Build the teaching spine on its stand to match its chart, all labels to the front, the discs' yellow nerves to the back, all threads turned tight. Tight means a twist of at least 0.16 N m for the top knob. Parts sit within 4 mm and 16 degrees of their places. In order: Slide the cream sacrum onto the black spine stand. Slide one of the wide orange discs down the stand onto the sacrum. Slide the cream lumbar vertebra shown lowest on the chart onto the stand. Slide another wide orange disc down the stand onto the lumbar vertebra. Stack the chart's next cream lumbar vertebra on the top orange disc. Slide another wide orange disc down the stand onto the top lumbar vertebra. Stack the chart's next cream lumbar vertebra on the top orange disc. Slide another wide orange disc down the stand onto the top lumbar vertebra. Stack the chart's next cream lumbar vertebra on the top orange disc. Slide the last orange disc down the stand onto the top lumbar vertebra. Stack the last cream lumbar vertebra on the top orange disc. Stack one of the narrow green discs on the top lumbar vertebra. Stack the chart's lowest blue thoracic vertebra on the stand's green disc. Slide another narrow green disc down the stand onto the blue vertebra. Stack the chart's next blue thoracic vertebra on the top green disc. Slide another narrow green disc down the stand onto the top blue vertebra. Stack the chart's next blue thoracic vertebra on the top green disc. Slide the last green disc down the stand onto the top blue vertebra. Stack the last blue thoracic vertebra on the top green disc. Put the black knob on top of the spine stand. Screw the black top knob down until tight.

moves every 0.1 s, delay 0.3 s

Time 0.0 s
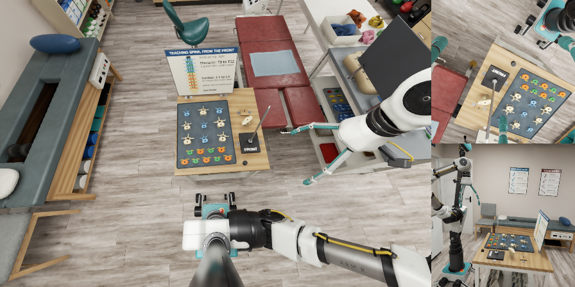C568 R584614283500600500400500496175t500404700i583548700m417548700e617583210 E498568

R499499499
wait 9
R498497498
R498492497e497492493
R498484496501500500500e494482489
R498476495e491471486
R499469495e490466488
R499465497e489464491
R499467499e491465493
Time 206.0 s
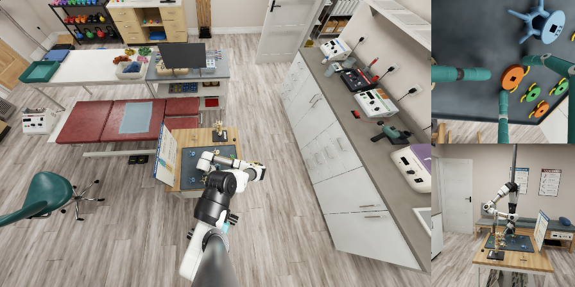C562 R509808335537593504592463510053t500475668i533519699m468519700e569724316 E431561

Ri496498500m504497500
Ri496498500
Ri496498500
Ri496498500
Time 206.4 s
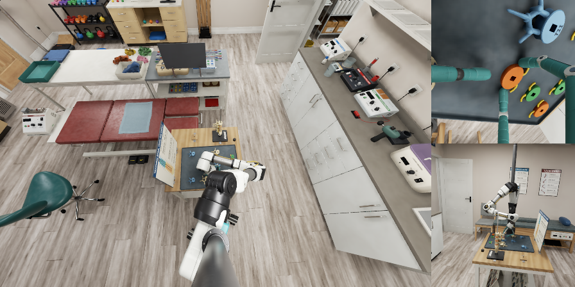C562 R509807335537593504592463510048t500475668i529517700m472517700e569724316 E431561

Ri496498500
Ri495498500
Ri494497499
Ri493497499
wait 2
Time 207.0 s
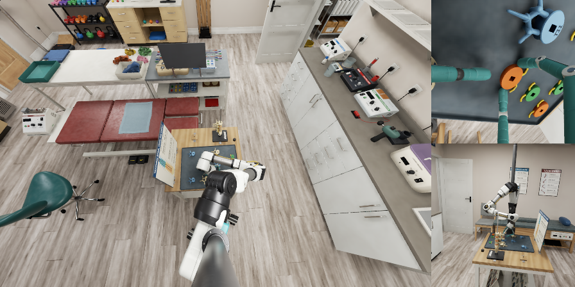C562 R509807336537593504592463510047t500475668i527516700m471516700e569724316 E431561

Re500496507
R500499499e501493512
R500498499e501491515
R500497499e501490515
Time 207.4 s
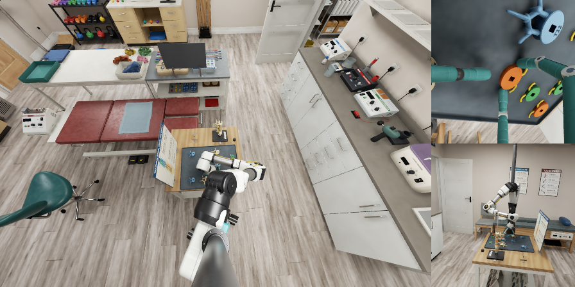C562 R509807336537593504592463510046t500475668i526515700m471516700e569724316 E431561

R500495499e501489515
R499492499e501488516
R499490499e501488516
R499491499e501490513
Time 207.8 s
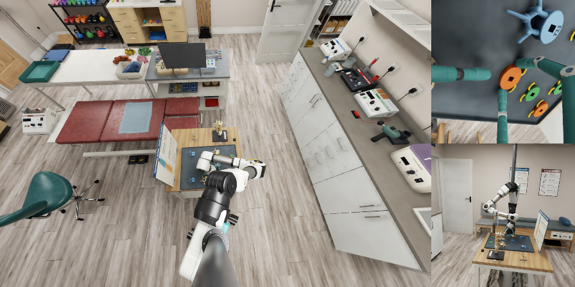C562 R509807335537593504592463510045t500475668i525514700m470515700e569722320 E431561

R500494499
R500496499
hold
hold
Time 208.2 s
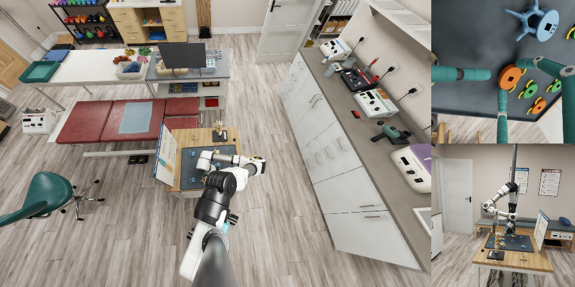C562 R509805335537593504592463510045t500475668i525514700m470515700e569719325 E431561

hold
R500494500500505500500e500495507
R500488500500510500500e500489514
R500480501500517500500e500483521
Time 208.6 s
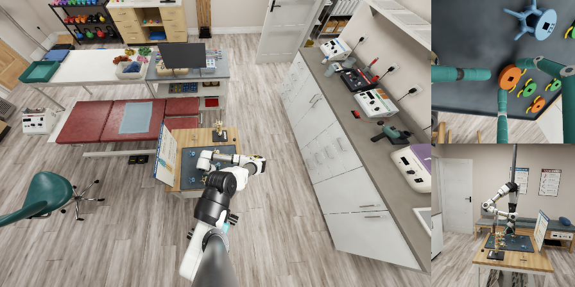C562 R509804335537593504592463510045t500475668i525514700m470515700e569718326 E431561

R500475502500522500500e500479523
R500474503499526500500e502476524
R500476506499528500500e503474523
R501480509499530499500e504473522
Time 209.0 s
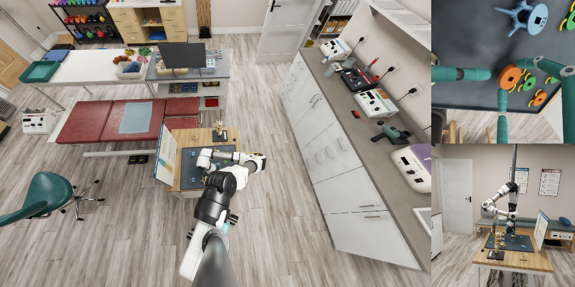C562 R509800335537593500593463499045t500475668i525514700m470515700e570716329 E431561

R502483512500531499500e506479513
R502485514500532499500e508485505
R503486514500532500500e510486501
R503486514500532500500e510491496
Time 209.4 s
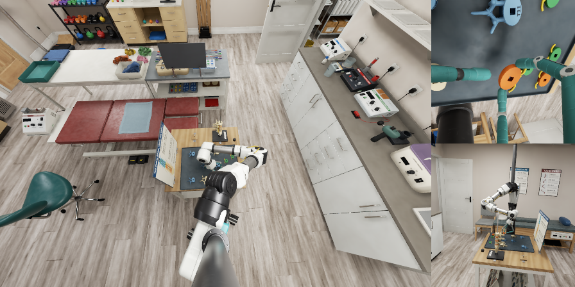C562 R509793337535593488588463471045t500475668i525514700m470515701e570708336 E431561

R503487515500532500500e511496491
R503487515500532500500e510503485
R504487514500532500500e509507482
R504487514500531499500
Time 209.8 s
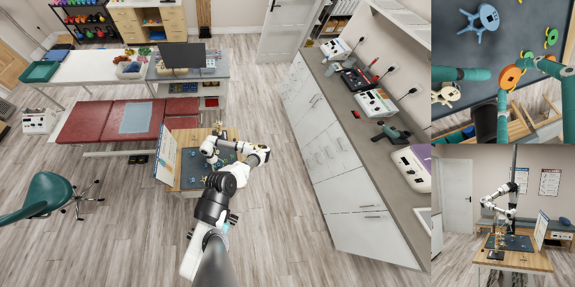C562 R509789341529593476572463441045t500475668i525514700m470515701e573703337 E431561

R504487513500531499500
R504487513500531499500
R504487513501532500500
R504487513501532500500
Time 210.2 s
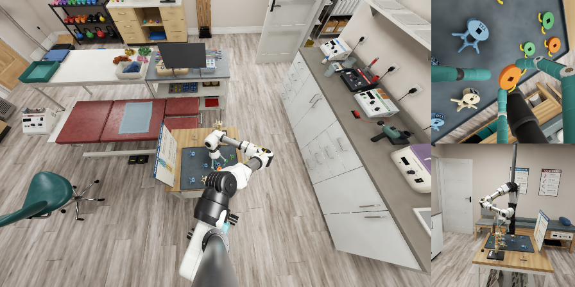C562 R510785345519593467547462420045t500475668i525514700m470515701e576705332 E431561

R504486514501532500500
R504484515500532500500
R504482516500532500500
R504478518500532500500e506498491
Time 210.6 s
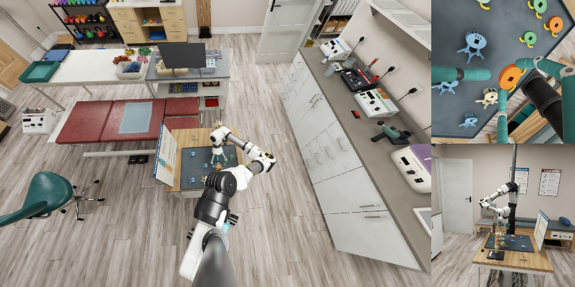C562 R510781349506593463516463409045t500475668i525514700m470515701e579707325 E431561

R503474520500532499500e508493495
R503472522500533499500
R503471523500533500500
R503471522500533500500
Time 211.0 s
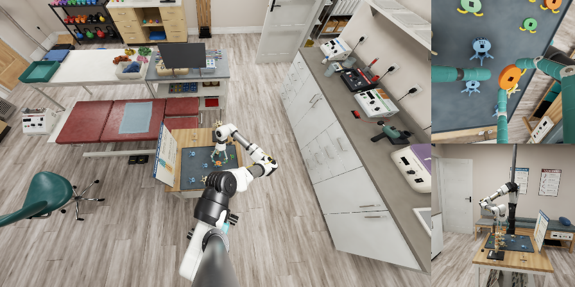C562 R511775355492593463482463409045t500475668i525514700m470515701e581709320 E431561

R503470522500533500500
R502471522500533500500
R502470522500533500500
R502469523500533500500
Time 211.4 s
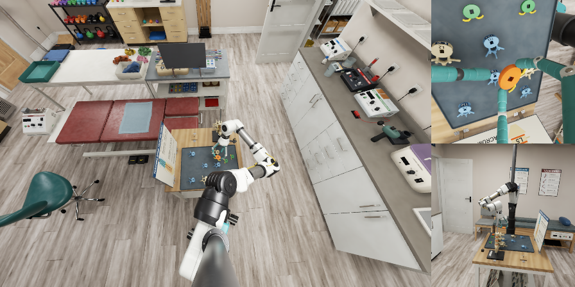C562 R511766363480593468450463422045t500475668i525514700m470515701e583708318 E431561

R503465524500532500500
R504458528500530500500
R505450533500527500500
R506444536500522500500
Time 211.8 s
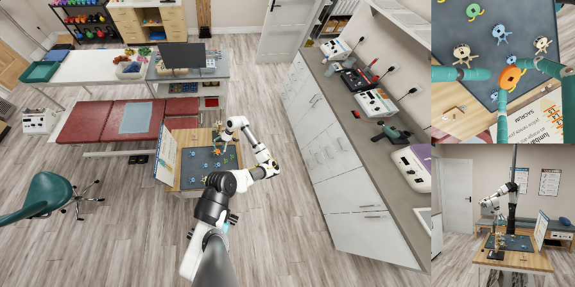C562 R511757371470593478425462445045t500475668i525514700m470515701e583709315 E431561

R507440538500517500500e494481535
R508439537500513500500
R508439537500511500500
R508439537500510499500
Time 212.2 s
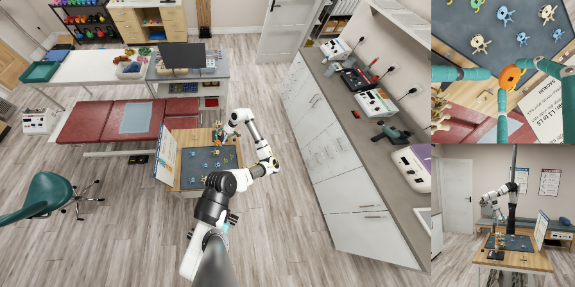C562 R513741383464593488412462470045t500475668i525514700m470515701e582707319 E431561

R507439537500510499500
R506440539500510499500
R506443541501510500500
R505450548501509500500
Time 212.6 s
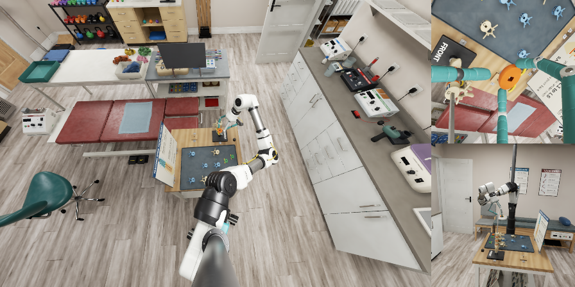C562 R516721396463593492409462481045t500475668i525513700m470515701e580699331 E431561

R503460554501507500500
R500473559500505499500
R497484559e469467538
R497493551e471474531
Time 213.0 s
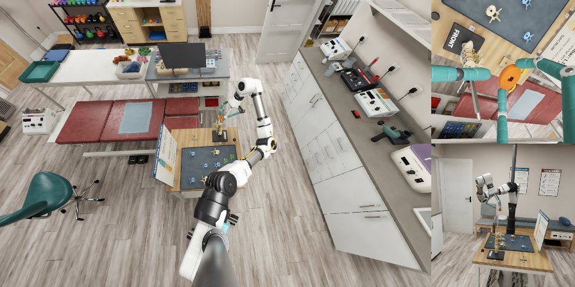C562 R518704410462593496408462491045t500475668i525513700m470515701e576687343 E431561

R497497540
R498499524
hold
hold
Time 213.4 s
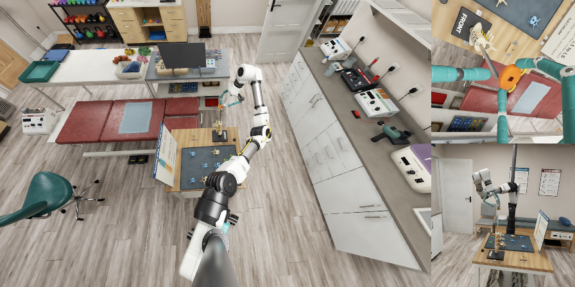C562 R518699428462593496408462494045t500475668i525513700m470515701e568676354 E431561

hold
hold
R499500498501501500500
R499502497501503501500
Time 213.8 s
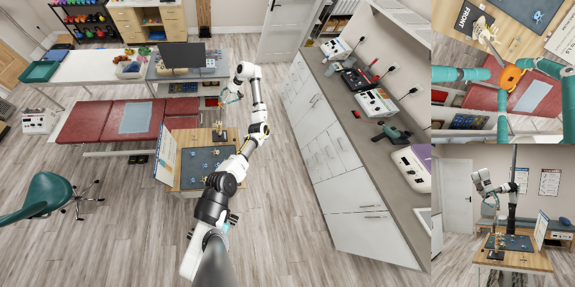C562 R517699433463593497407463494045t500475668i525513700m470515701e564673357 E431561

R499504496501504501500
R499505496500504501500
R498506496500503501500
R498506497500503500500
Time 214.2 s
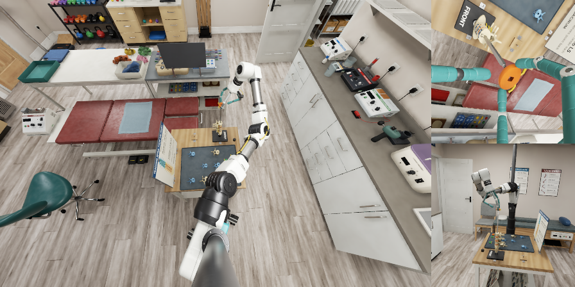C562 R517700433463593498407463496045t500475668i525513700m470515701e565674357 E431561

R498506497
R499506497500501500500
R500507498
R500505498
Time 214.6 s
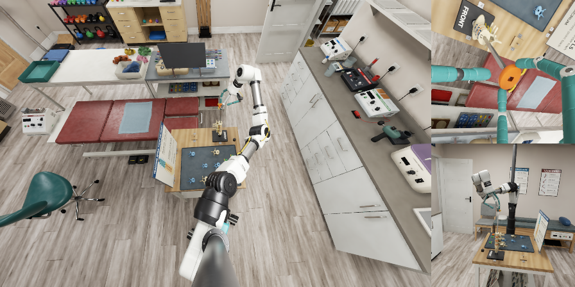C562 R517702432462593500407462499045t500475668i525513700m470515701e566676355 E431561

hold
R499500498
hold
hold
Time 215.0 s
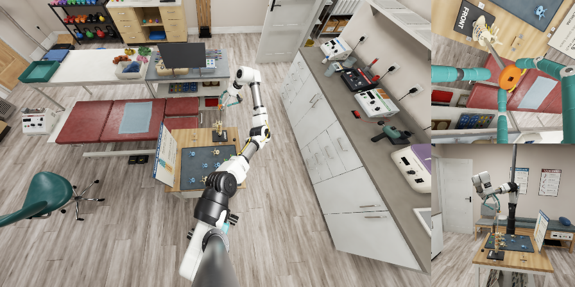C562 R517704432462593500407462500045t500475668i525513700m470515701e567678355 E431561

hold
R499505499
R499511499
R500518499
R500521499
R500527498
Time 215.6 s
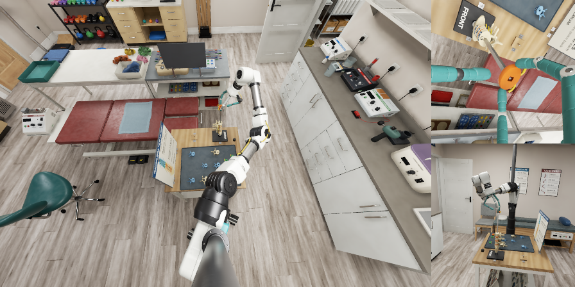C562 R517705432462593500407462500045t500475668i525513700m470515701e567678354 E431561

R499535498
R499546498
R499555499
R500562499
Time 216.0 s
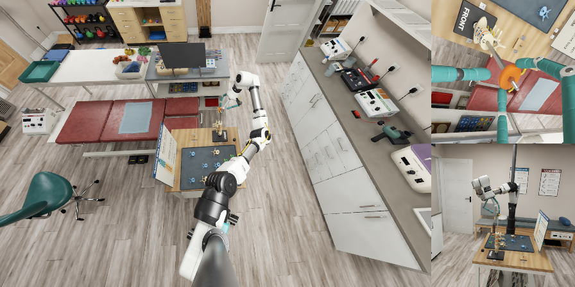C562 R517713432462593500407462500045t500475668i525513700m470515701e568681353 E431561

R500565499
R499561498
R499553498
R499541498
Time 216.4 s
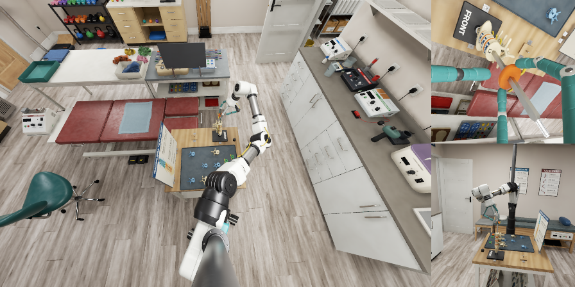C562 R517731432462593500407462500045t500475668i525513700m470515700e569687349 E431561

R500529498
R499517499
R499507499
hold
